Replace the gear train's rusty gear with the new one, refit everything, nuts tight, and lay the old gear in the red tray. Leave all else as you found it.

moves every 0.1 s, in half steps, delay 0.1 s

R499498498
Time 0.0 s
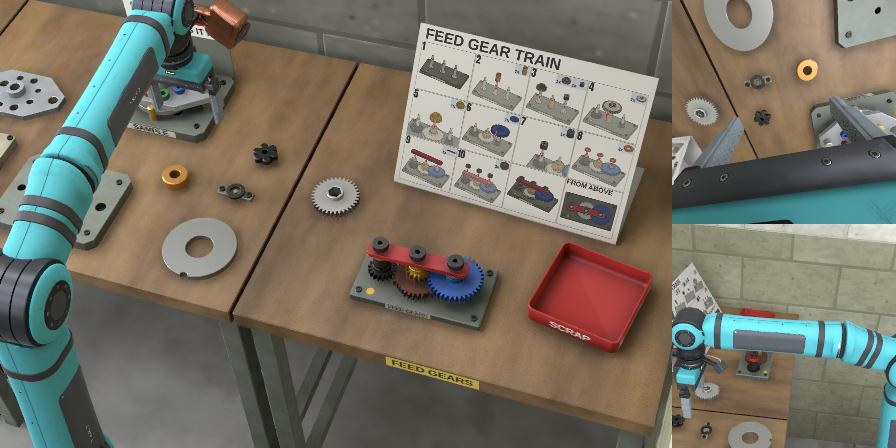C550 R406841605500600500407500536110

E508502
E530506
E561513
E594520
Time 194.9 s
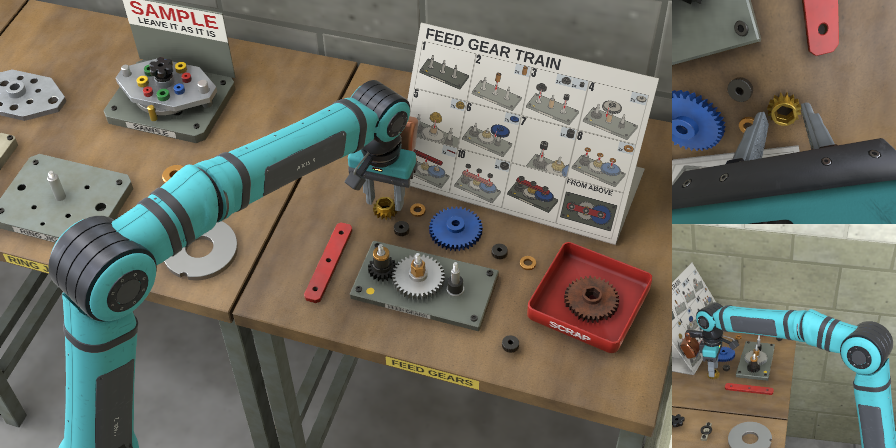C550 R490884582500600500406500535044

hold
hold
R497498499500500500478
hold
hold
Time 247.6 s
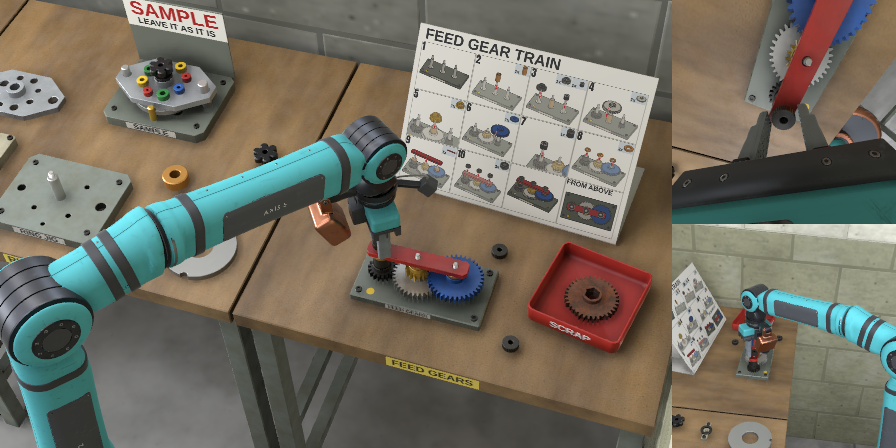C550 R488866544500600500531500405035

R498498499500498500488
R498498499500500500500
hold
hold
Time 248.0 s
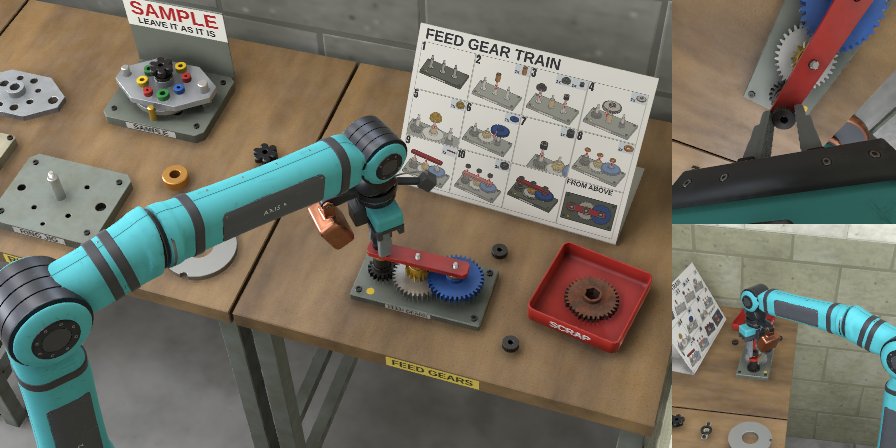C550 R488866544500600500537500407027

R498498499500508500500
R498498499500546500495
R498498499500590500500
R498498499500624500500
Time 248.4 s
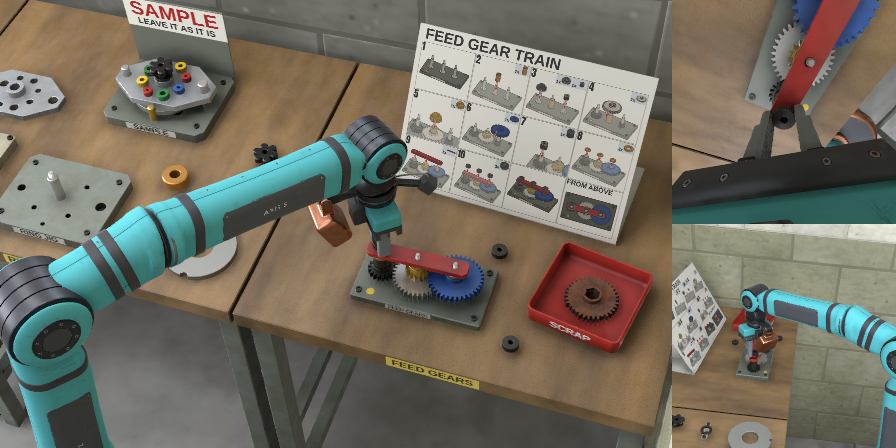C550 R488866544500600500523500403027

R498498498500636500500
R498498498500638500500
R498498499500638500500
R497498499500638500500
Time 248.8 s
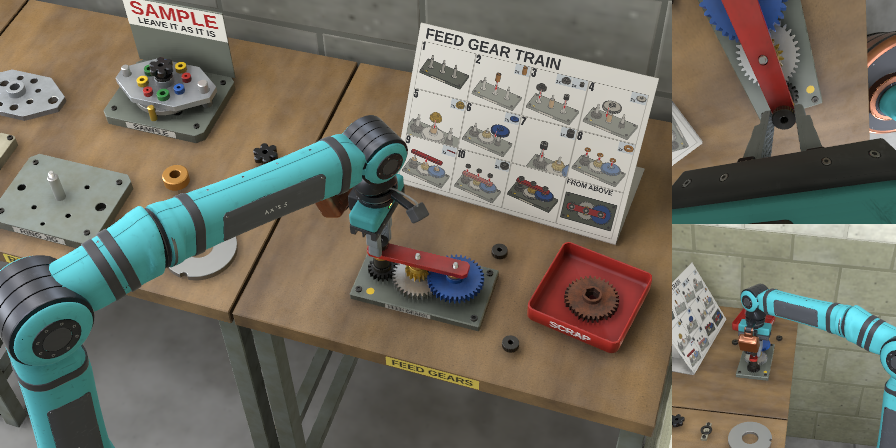C550 R488866544500600500446500416027

R498498497500638500500
R497498497500638500500
R497498496500638500500
R497498497500638500500
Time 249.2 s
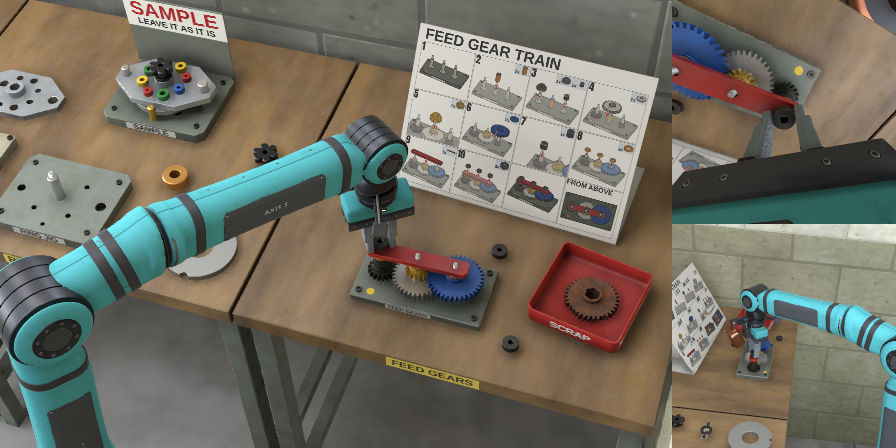C550 R488866544500600500401500484027

R496498498500638500500
R498498498500640500500
R497498497500640500500
R496498498500638500500
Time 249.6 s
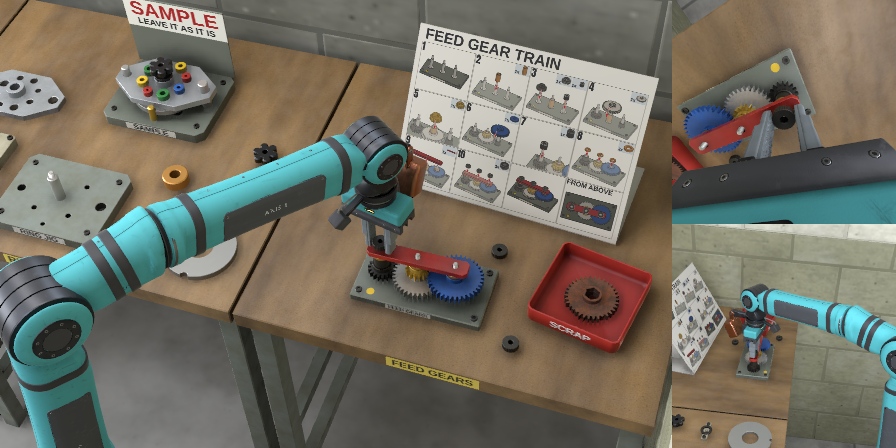C550 R488866544500600500422500562027

R497498497500638500500
R497498498498638499500
R496498499498638499500
R496498497500638500500
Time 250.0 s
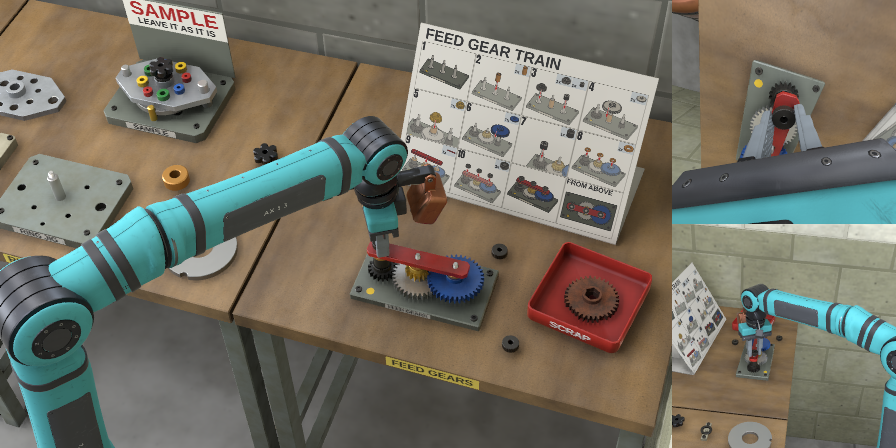C550 R488866544500600500494500600027

R496498498500638500500
R498498499500640500500
R496498497498640501500
R496498498500638500500
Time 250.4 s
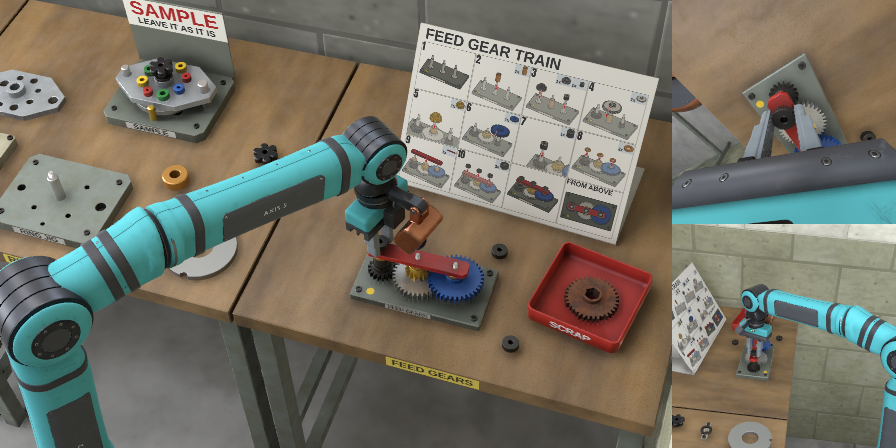C550 R488867544500600500570499571027

R496498499500638500500
R496498498500638500500
R496498499499638502500
R496498498500638502500
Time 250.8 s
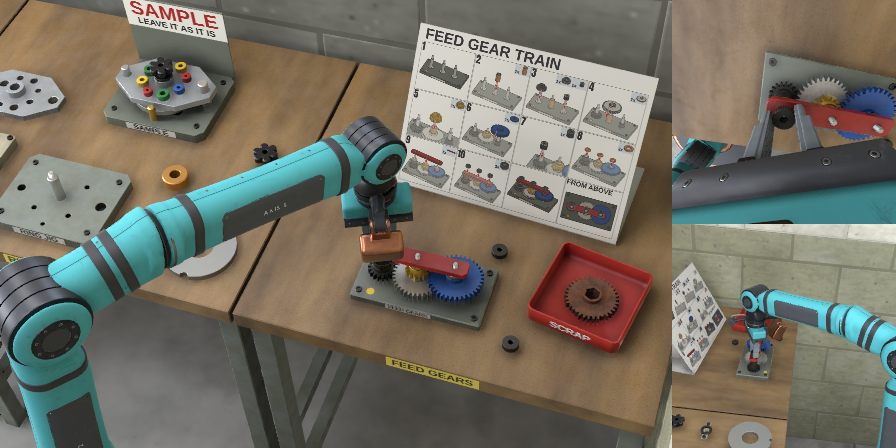C550 R488867544501600500600499496027

R498498498500632500500
R497498499500592500500
R497498499500548500500
hold
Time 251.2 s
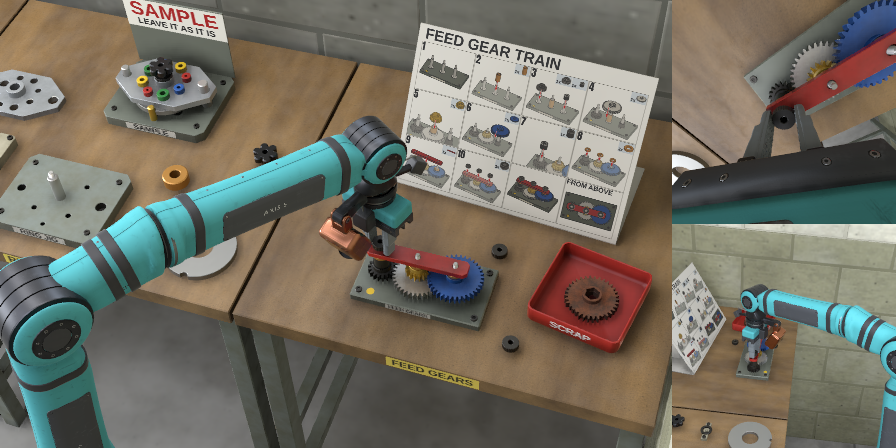C550 R488867544500600500574500433027

hold
hold
R499498499500500500510
R499498499500500500508
hold
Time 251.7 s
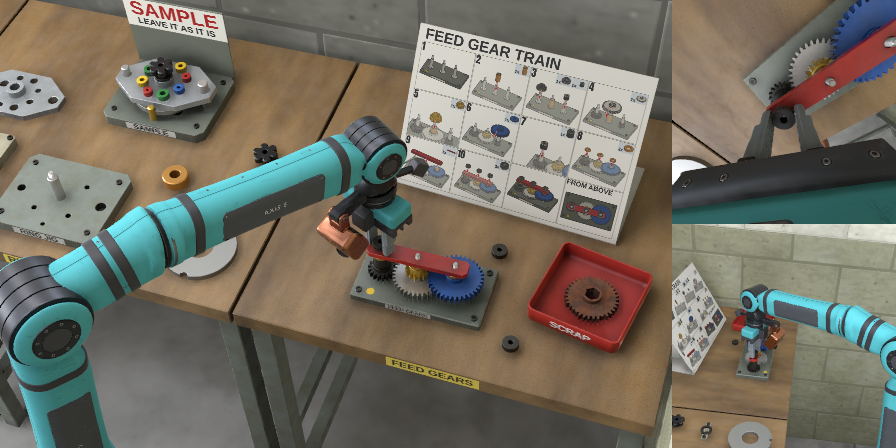C550 R488867544500600500572500431029

hold
R496496499500492500500
R496496499500454500500
R497496500500410500500
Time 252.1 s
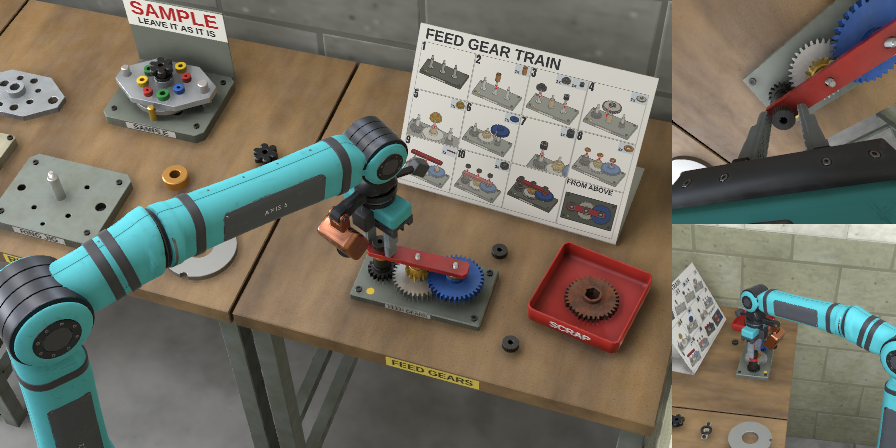C550 R488867544500600500573500431035

R497498500500376500500
R497498499500364500500
R497498499500362500500
R498496498500362500500
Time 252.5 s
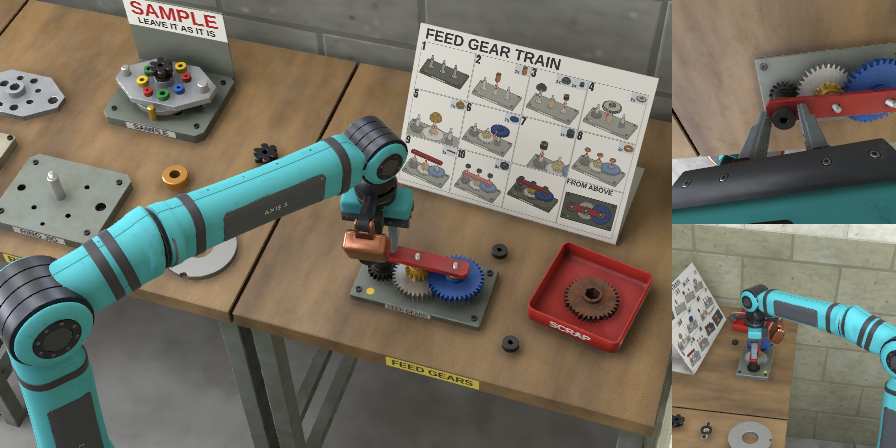C550 R488867544500600500599500487035

R498496498500362500500
R498498499500362500500
R498498499500362500500
R497498500500362500500
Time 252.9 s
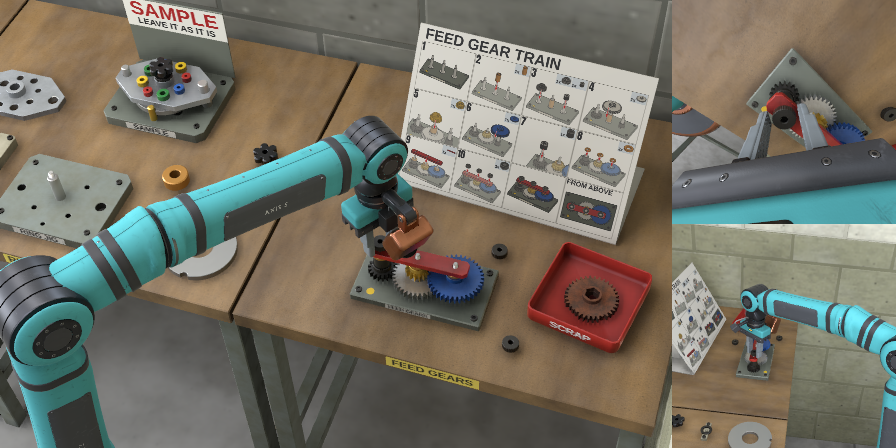C550 R488867544500600499576500565035

R497496500502360499500
R497496499502360499500
R497496497502362500500
R498498498500362500500
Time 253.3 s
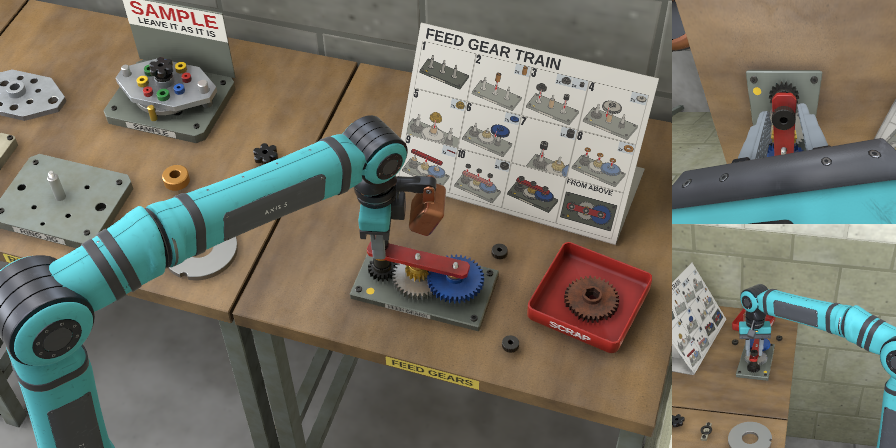C550 R488867544500600500502500600035

R498498498500362500500
R498498499500362500500
R498498499500362500500
R497496500500362500500
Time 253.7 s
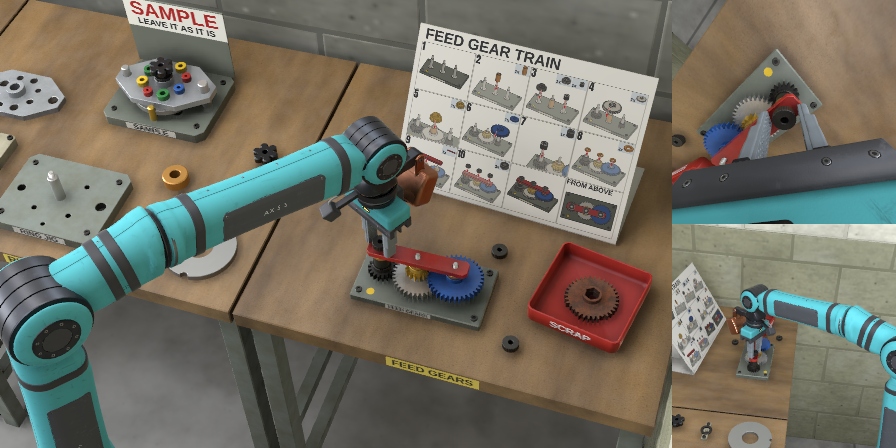C550 R488867544500600500427500569035

R497496499500362500500
R497496499500362500500
R498498498500362502500
R498498498500362502500
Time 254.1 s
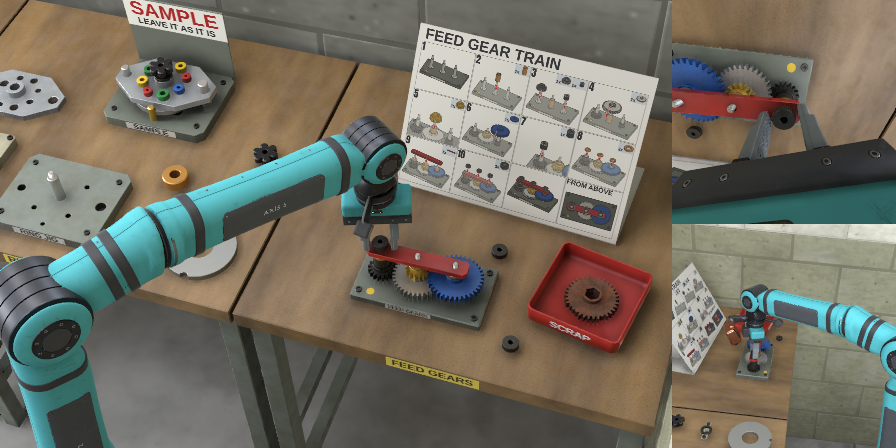C550 R488867544501600500400501492035

R498498499500362500500
R498498499500362500500
R496496499500360500500
R497498500500360500500
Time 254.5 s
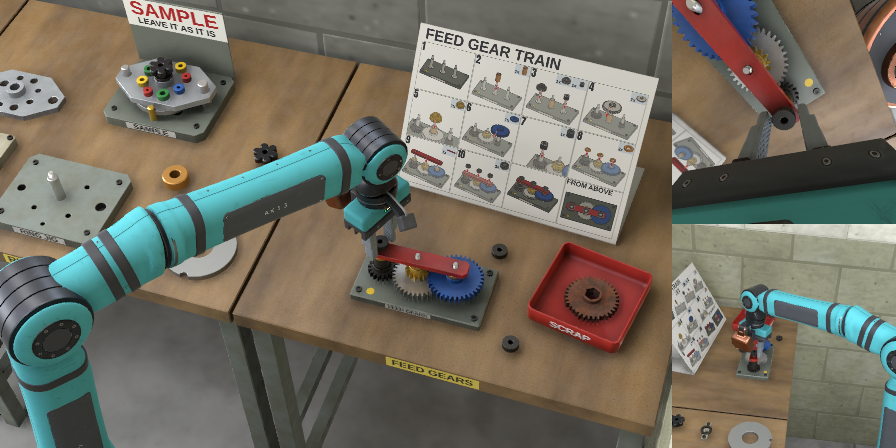C550 R488867544500600500439500421035

R497498499500362500500
R498498499500370500500
R498496498500408500500
hold
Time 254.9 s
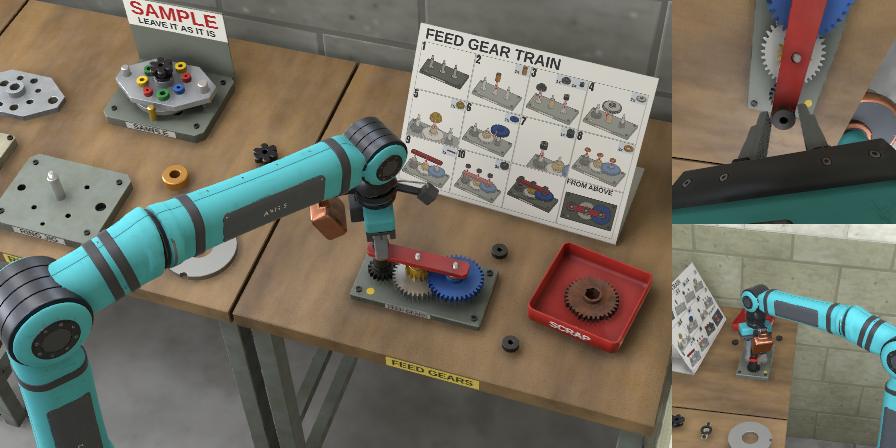C550 R488867544500600500517500401035

hold
R498498499498498499488
hold
hold
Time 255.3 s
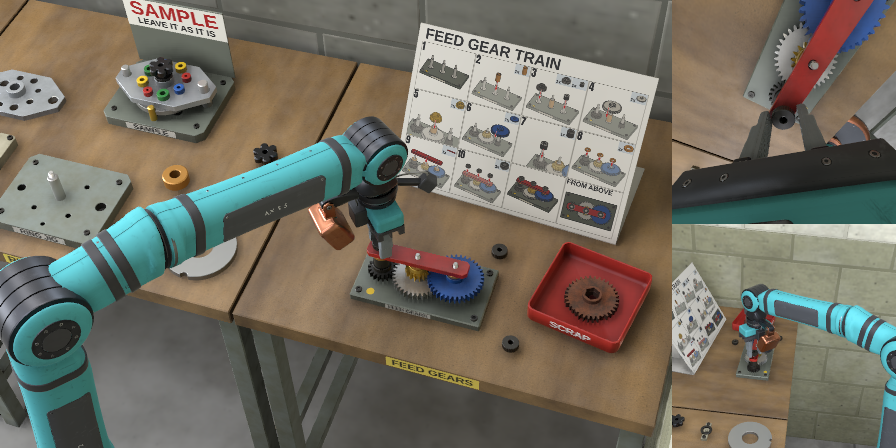C550 R488867544500600500537500407027

R498498499500500500500
R498498499500508500496
R498498499500546500500
R498498499500590500500
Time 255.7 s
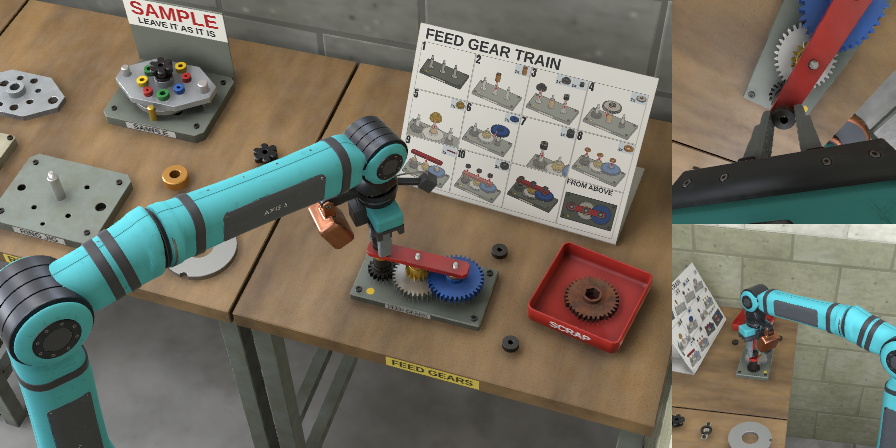C550 R488867544500600500535500406027

R498498499500624500500
R498498498500636500500
R498498498500638498500
R498498499499638498500
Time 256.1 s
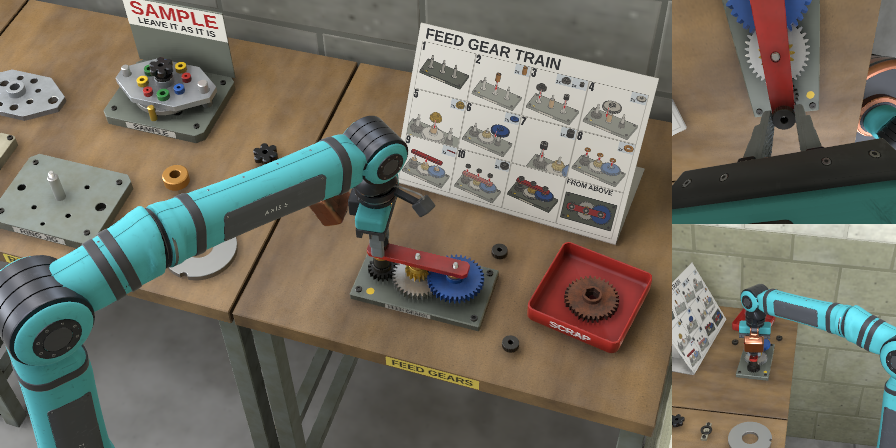C550 R488867544500600500464500407027

R497498499500638500500
R498498497500638500500
R497498497501638498500
R496498498501638498500
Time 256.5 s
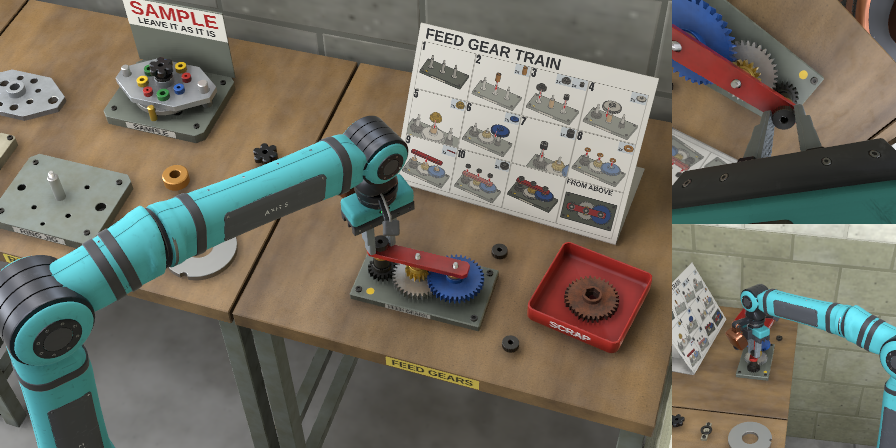C550 R488867544500600500407500463027

R499498498501638498500
R498498498500638500500
R498498498500640500500
R497498499500640500500
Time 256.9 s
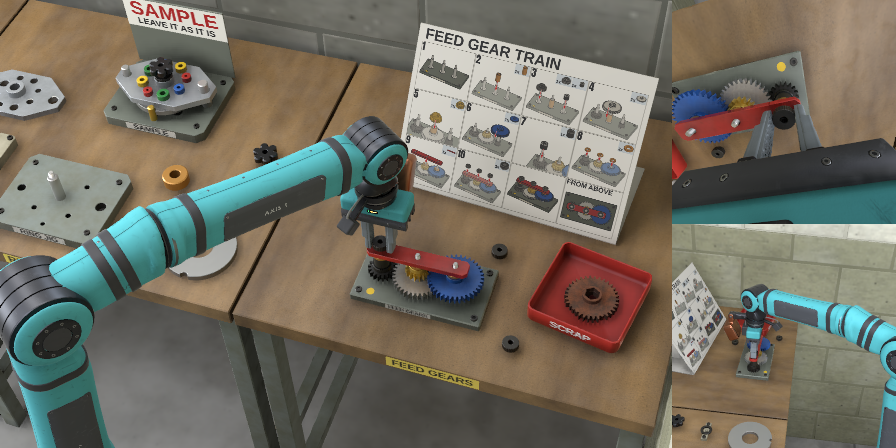C550 R488867544500600500410500544027

R496498498499638498500
R497498497499638499500
R497498498500638500500
R496498499500638500500
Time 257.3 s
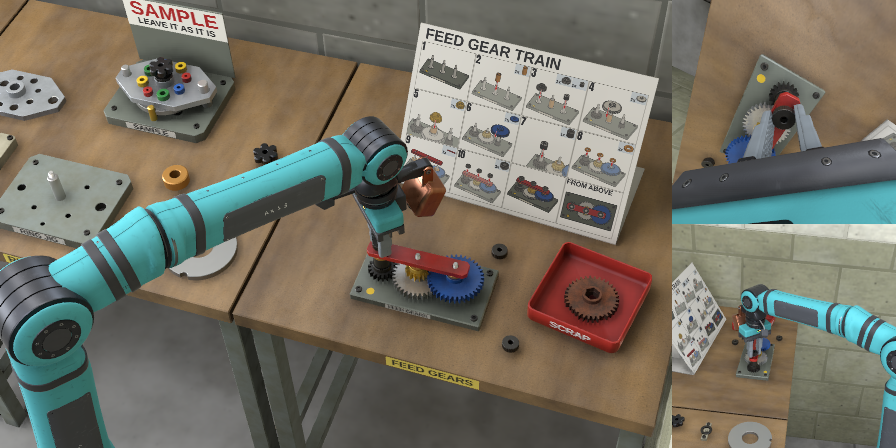C550 R488867544500600500473500596027

R496498497500638500500
R498498498498638500500
R498498499498640500500
R497498499500640500500
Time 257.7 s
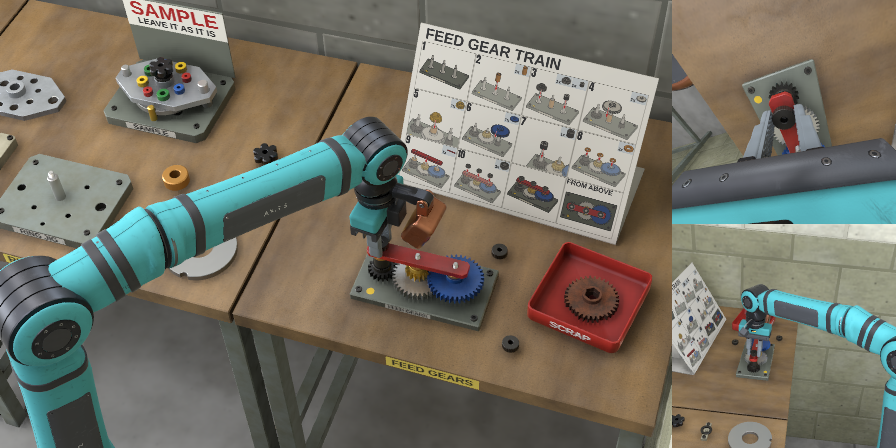C550 R488867544500600500554500584027

R496498498500638500500
R497498497500638500500
R496498498500638500500
R496498499500638500500
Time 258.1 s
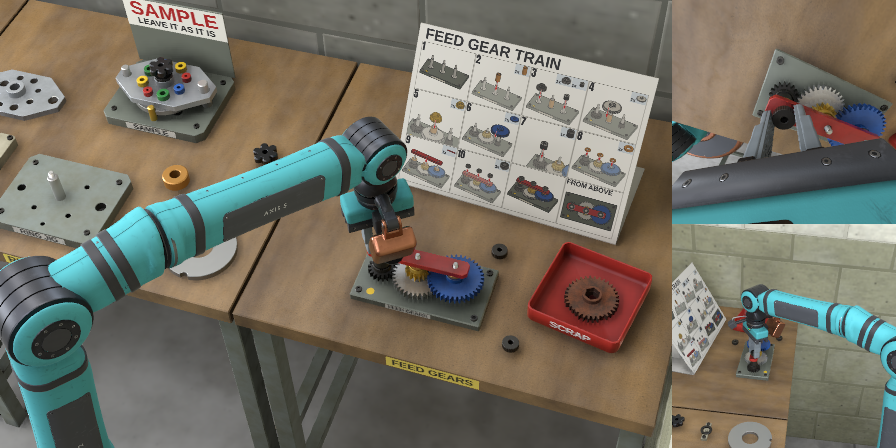C550 R488867544500600500599500517027

R498498498500638500500
R498498498500632502500
R497498499501592502500
R497498499500548500500
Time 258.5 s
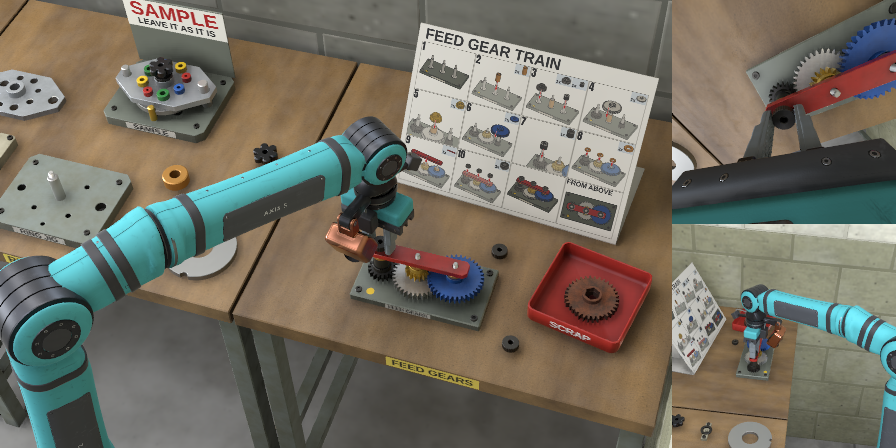C550 R488867544500600500580500440027

hold
hold
hold
R499498499500500500510
R499498499500500500508
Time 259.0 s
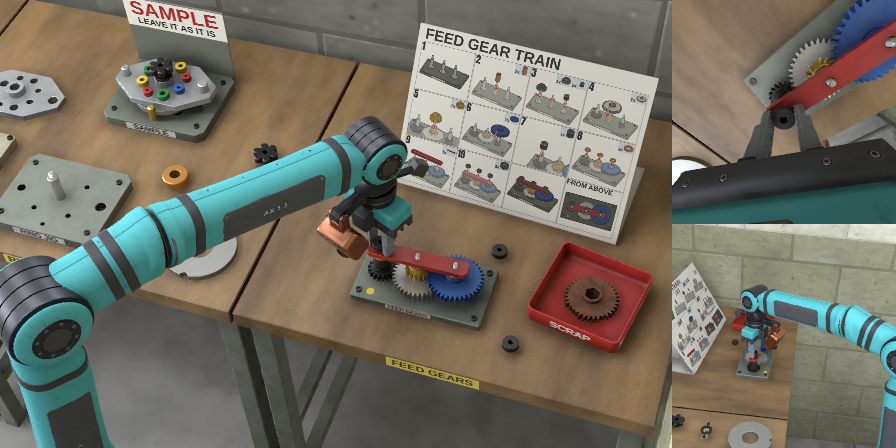C550 R488867544500600500572500431027

hold
hold
R496496499500492500500
R496496499500454500500
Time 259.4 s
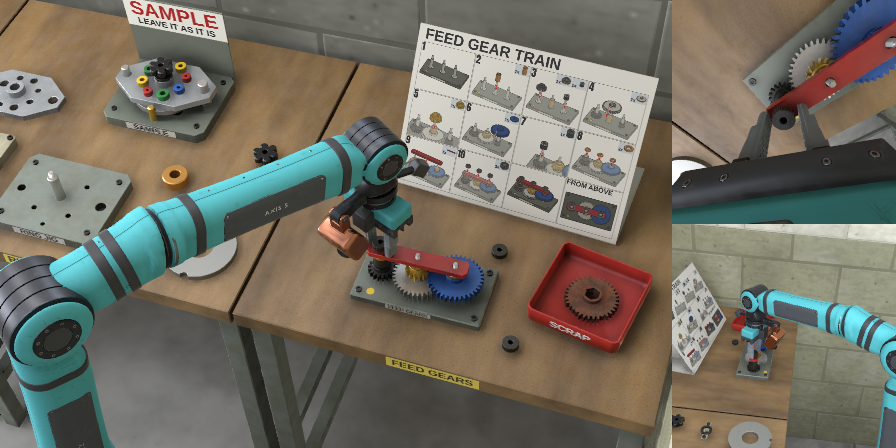C550 R488867544500600500572500431035

R496498498500410500500
R499498498500376500500
R499498498500364500500
R497496499500362500500
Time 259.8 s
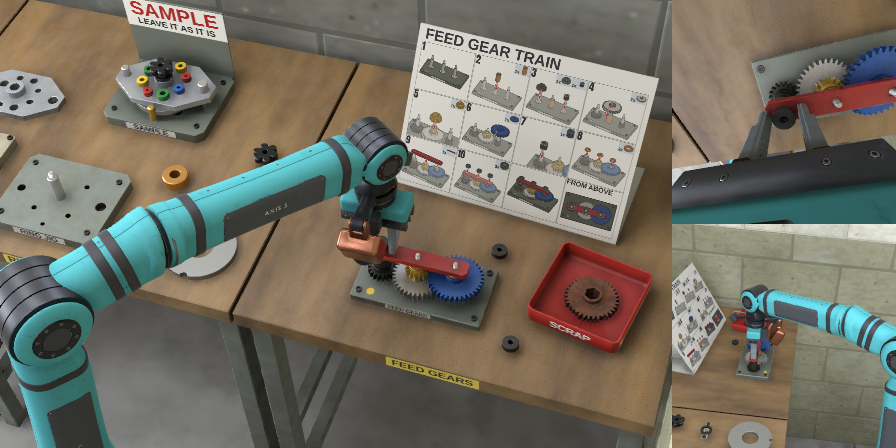C550 R488867544500600500597500477035

R498496498500362500500
R496496500500362500500
R498498499500362500500
R498498499500362500500
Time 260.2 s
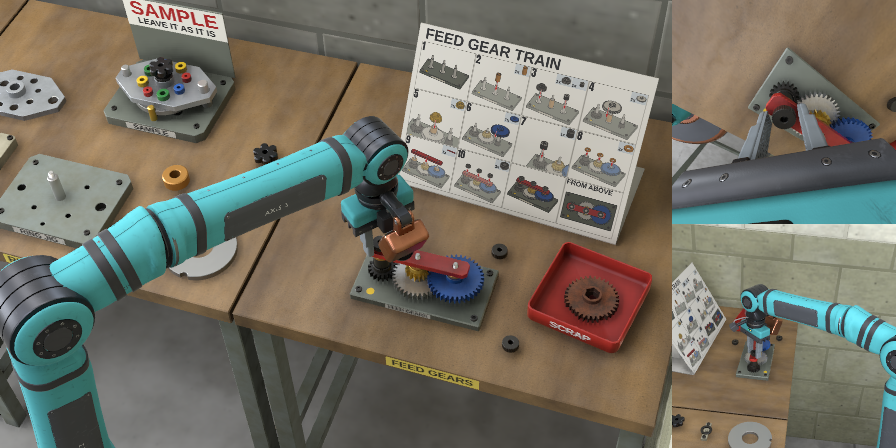C550 R488867544500600499582501557035

R498498499501362498500
R497496500502362499500
R497496499502362499500
R498498499500360500500
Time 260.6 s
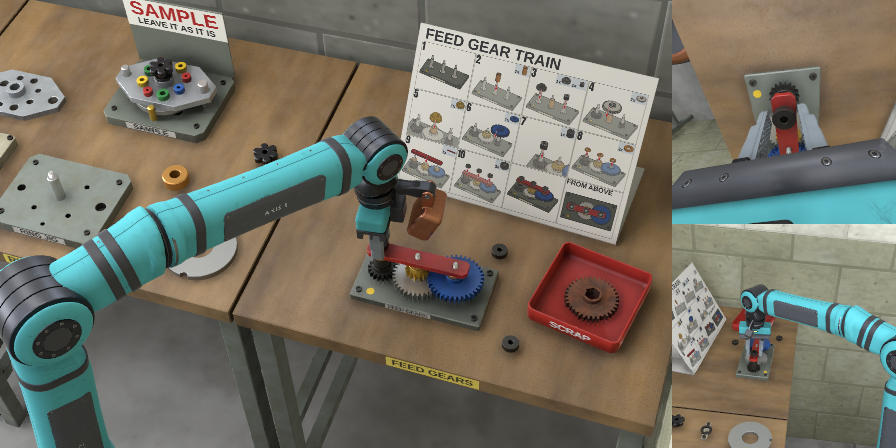C550 R488867544500600500513500599035

R498498498500360500500
R496498499500362500500
R496496498500362500500
R498496499500362500500
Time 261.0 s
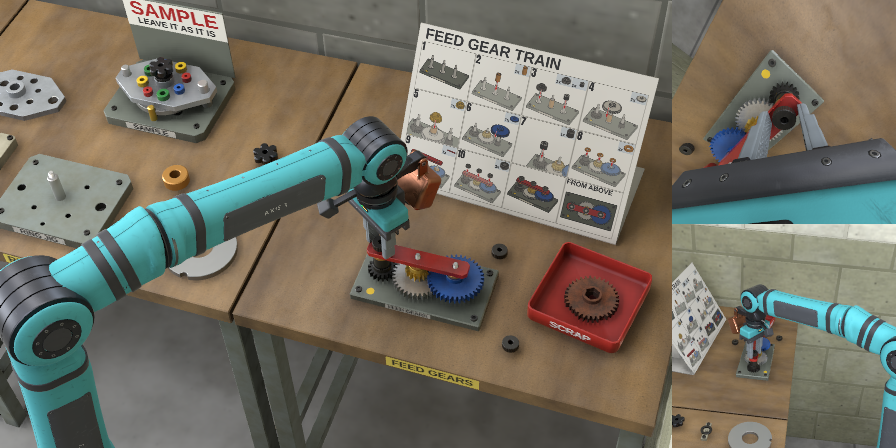C550 R488867544500600500435500576035

R499498499501362501500
R499498498501362502500
R497498499500362500500
R498496498500362500500
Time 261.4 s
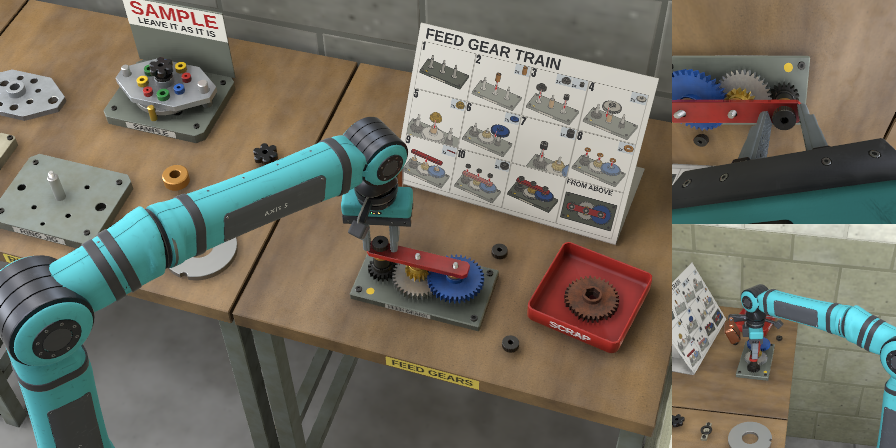C550 R488867544500600500400500503035

R496496500500362500500
R498498499500362500500
R498498499500362500500
R498498499500360500500
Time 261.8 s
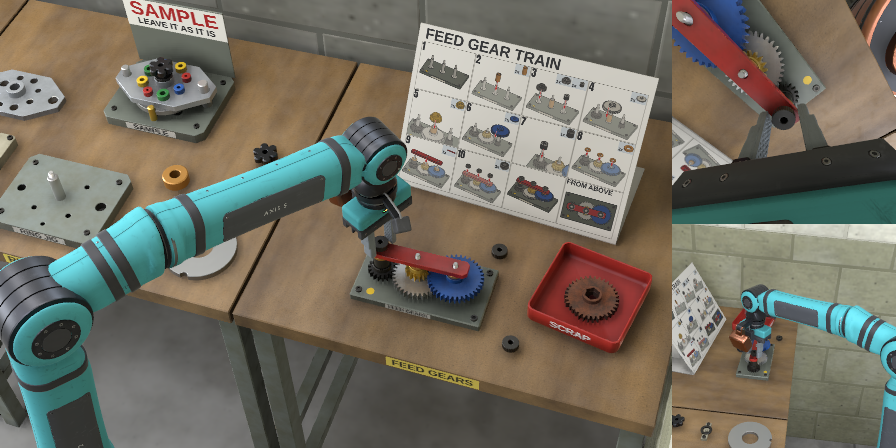C550 R488867544500600500431500428035

R497498500498360501500
R497498499498362501500
R498498499500370500500
R498496498500408500500
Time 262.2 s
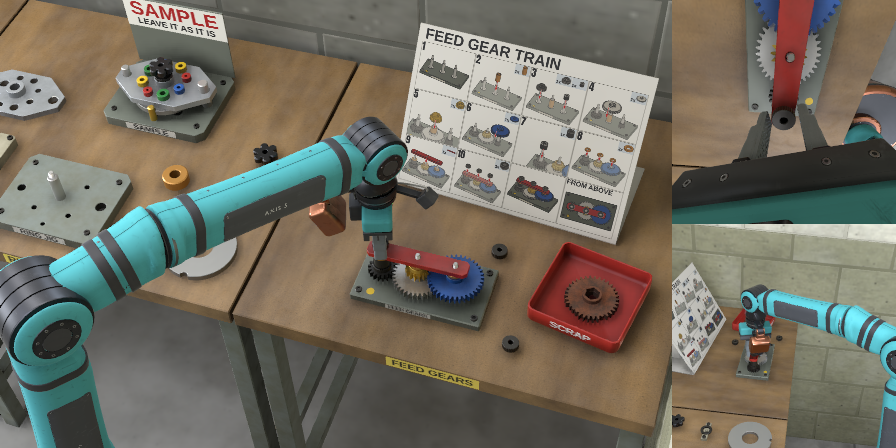C550 R488867544500600500508500400035

R496496499500452500500
hold
R498498499500498500489
hold
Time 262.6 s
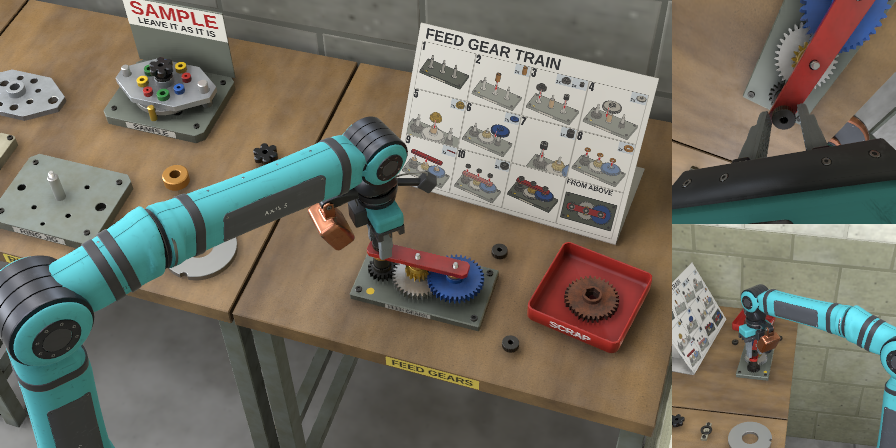C550 R488867544500600500538500407035

hold
hold
hold
hold
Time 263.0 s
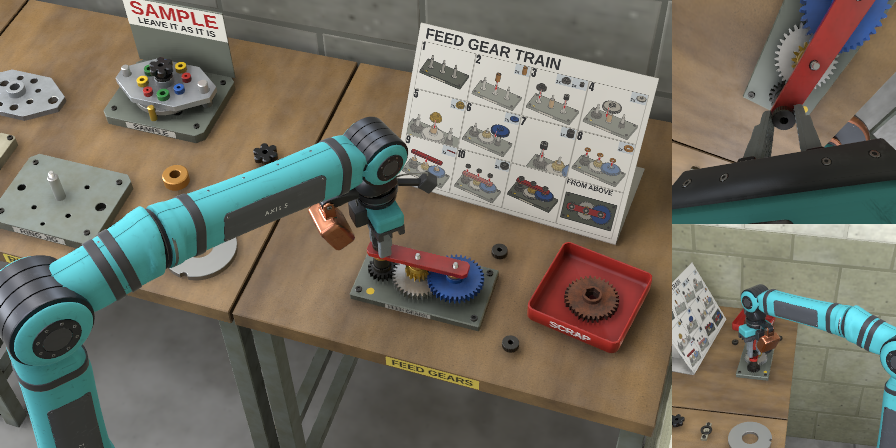C550 R488867544500600500537500407027

R496496499500508500500
R496496499500546500496
R496496499500590500500
R497498497500622500500
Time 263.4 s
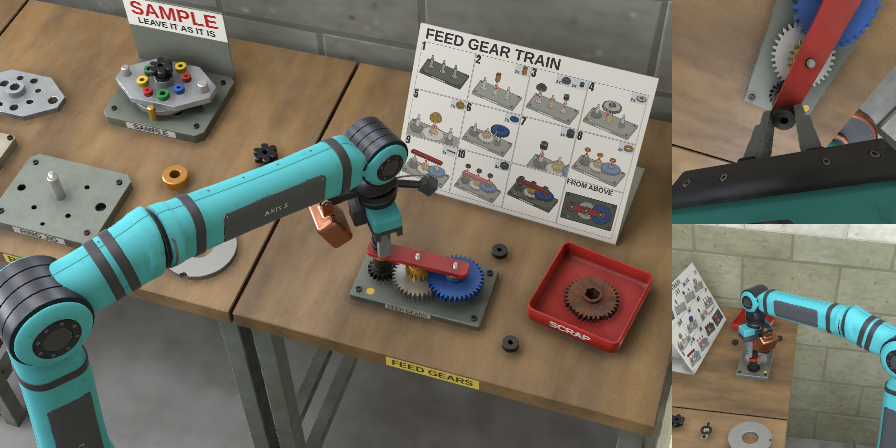C550 R488867544500600500523500403027

R498498498500636500500
R498498498500638500500
R498498499500640500500
R497498499500638500500
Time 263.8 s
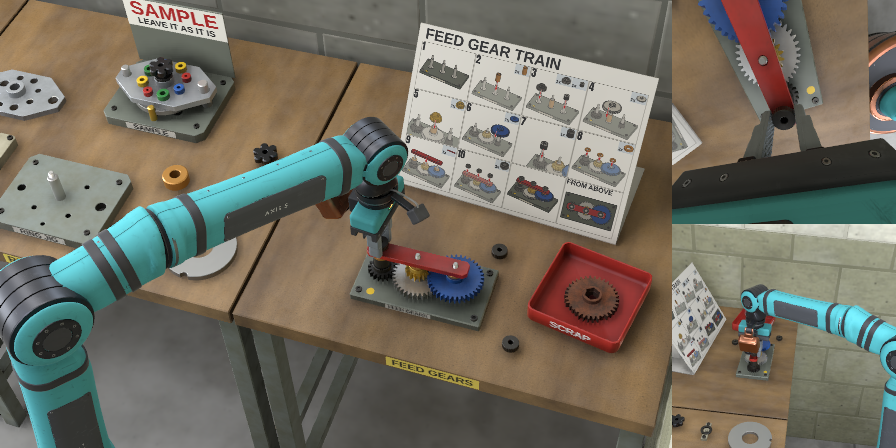C550 R488867544500600500446500416027

R498498497500638500500
R497498497500638500500
R496498498498640499500
R499498498498640499500
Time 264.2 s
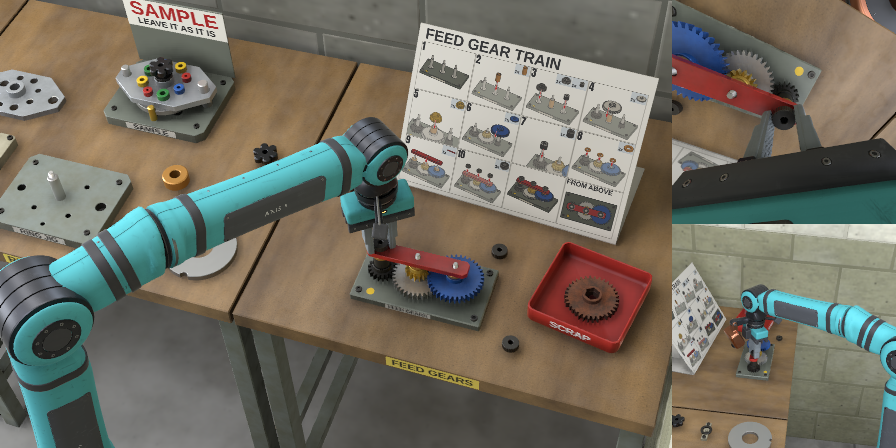C550 R488867544500600500401500483027

R498498498500638500500
R498498498500638500500
R497498499500638500500
R496498498500638500500
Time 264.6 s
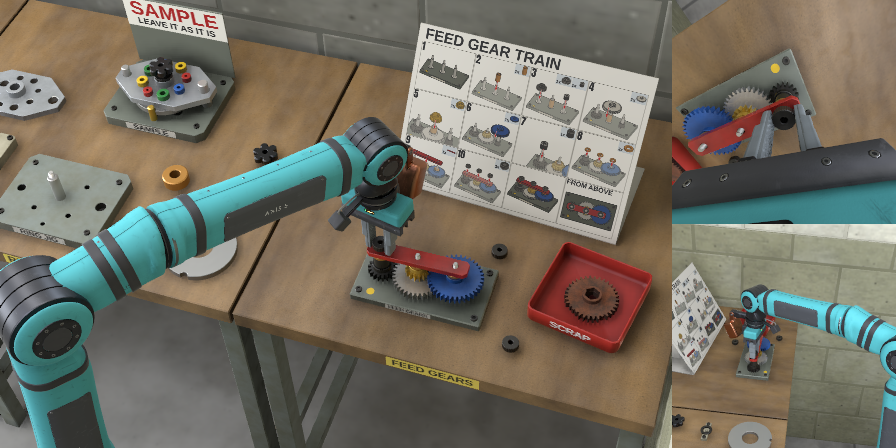C550 R488867544500600500422500562027

R497498497500638500500
R497498498498638499500
R496498499498640499500
R498498498498640500500
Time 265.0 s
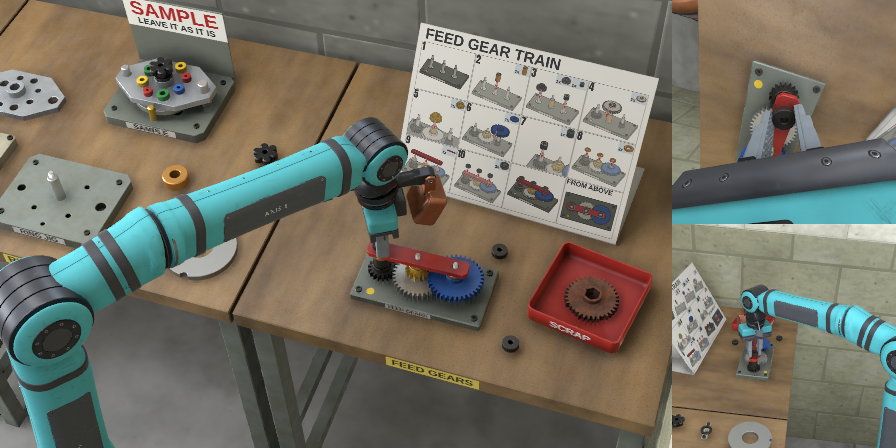C550 R488867544500600500494500600027

R498498498498638500500
R498498499500638500500
R496498497500638500500
R498498497500638500500
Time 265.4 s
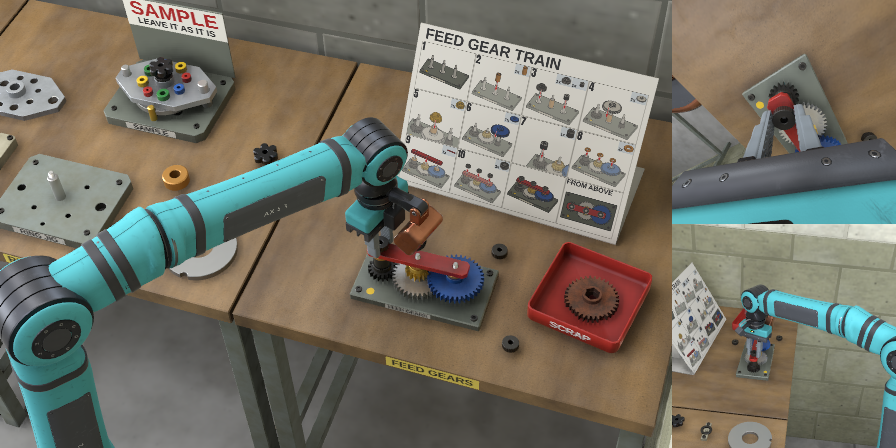C550 R488867544500600500570500571027

R497498497500638500500
R496498498500638500500
R497498497500640500500
R498498498500640500500
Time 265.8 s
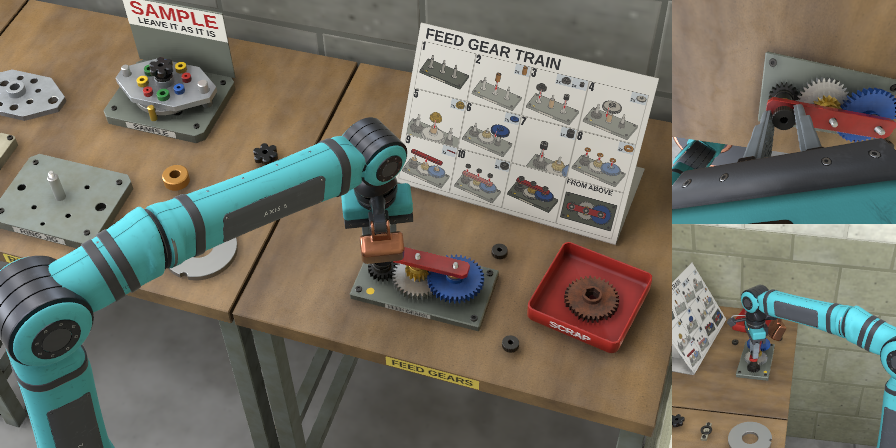C550 R488867544500600500600500496027

R498498498500632500500
R497498499500592500500
hold
hold
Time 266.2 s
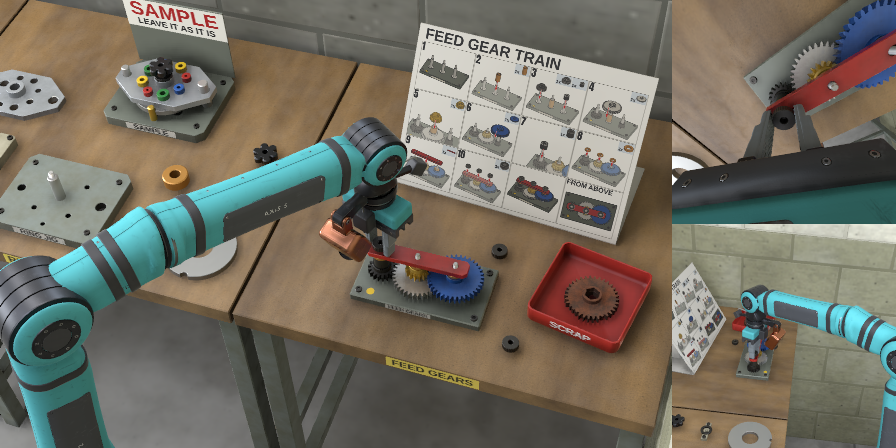C550 R488867544500600500574500433027

hold
hold
R497498497500500500510
R497496497500500500508
hold
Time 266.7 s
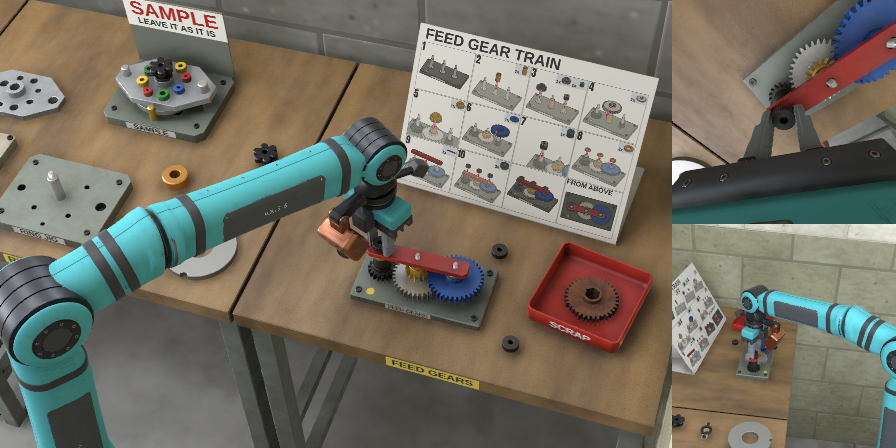C550 R488867544500600500572500431031

hold
R497498500500494500500
R497498500500454500500
R497498500500410500500
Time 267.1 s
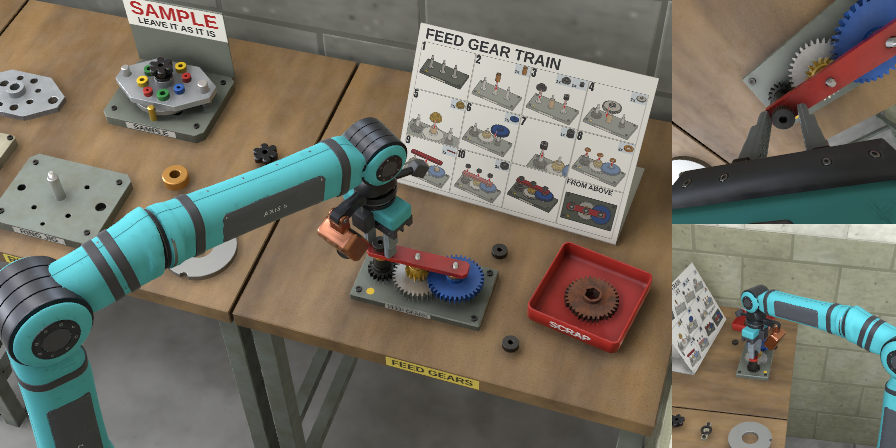C550 R488867544500600500573500431035

R499496498500376500500
R497496499500364500500
R497496499500362500500
R498498498500362500500
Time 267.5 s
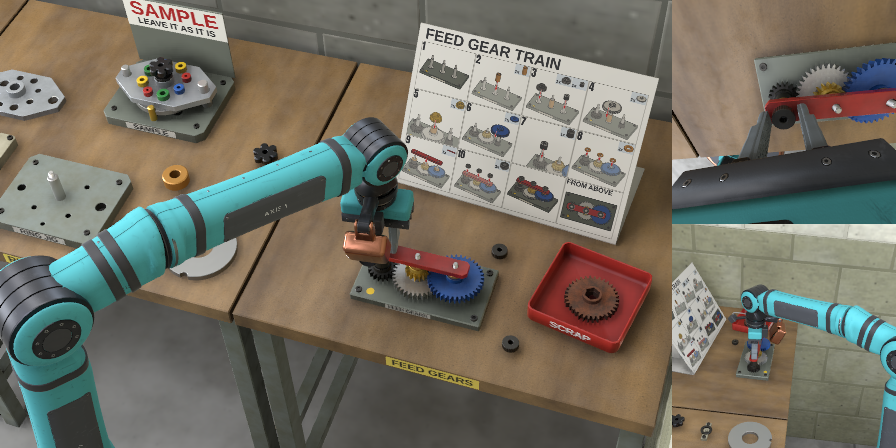C550 R488867544500600500599500487035

R498498498500362500500
R498498499500362500500
R498496499500362500500
R497496500501362498500
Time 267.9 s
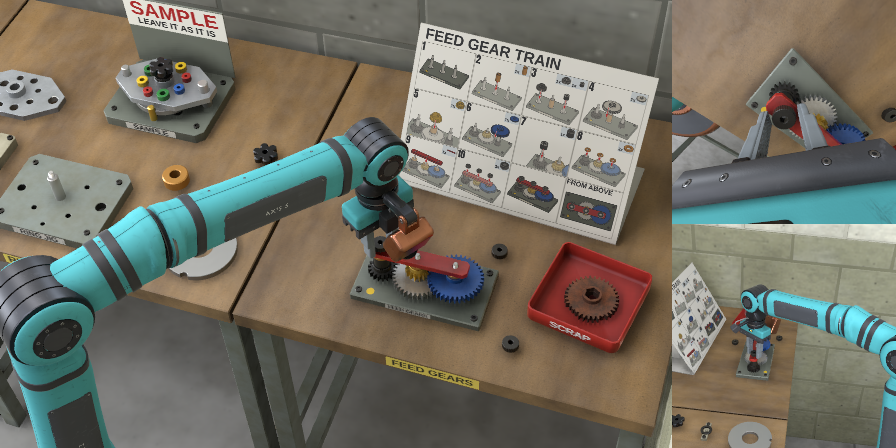C550 R488867544500600500576500565035

R496498498502362499500
R496498497502362499500
R498498499500362500500
R498496500500360500500
